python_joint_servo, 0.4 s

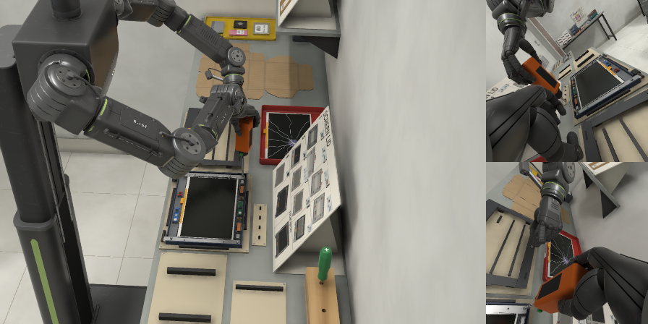R joints 53 -3 -83 76 39 -53 21, 443 207 197, 1 2 -100, 50 87 2, 36, tips 4 20 103, 18 68 106, 4 69 106, -10 73 102, -23 68 92. L joints 33 63 -68 68 140 -59 -112, 406 342 121, 1 -26 -97, -18 95 -26, 17, tips 14 -19 90, 14 -61 92, 6 -36 63, -8 -34 55, -18 -33 50. Torso joints 925. Base. Camera 497 -1325 1340, -2 77 -64, 100 5 2
right.servo_j([0.919, -0.051, -1.446, 1.325, 0.678, -0.917, 0.370])
right.gripper.move(0.036)
right.move_thumb(0.004, 0.020, 0.103)
right.move_index(0.018, 0.068, 0.106)
right.move_middle(0.004, 0.069, 0.106)
right.move_ring(-0.010, 0.073, 0.102)
right.move_little(-0.023, 0.068, 0.092)
left.servo_j([0.572, 1.096, -1.187, 1.193, 2.450, -1.036, -1.955])
left.gripper.move(0.017)
left.move_thumb(0.014, -0.019, 0.090)
left.move_index(0.014, -0.061, 0.092)
left.move_middle(0.006, -0.036, 0.063)
left.move_ring(-0.008, -0.034, 0.055)
left.move_little(-0.018, -0.033, 0.050)
torso.move(0.925)
base.move(0.000, 0.000, 0.000)

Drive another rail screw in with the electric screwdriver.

right.servo_j([0.913, -0.056, -1.449, 1.309, 0.676, -0.915, 0.373])
right.gripper.move(0.020)
right.move_thumb(0.020, 0.054, 0.089)
right.move_index(0.018, 0.063, 0.106)
right.move_middle(0.004, 0.049, 0.101)
right.move_ring(-0.010, 0.064, 0.102)
left.servo_j([0.573, 1.094, -1.187, 1.187, 2.451, -1.040, -1.956])
left.gripper.move(0.018)
left.move_index(0.014, -0.061, 0.091)
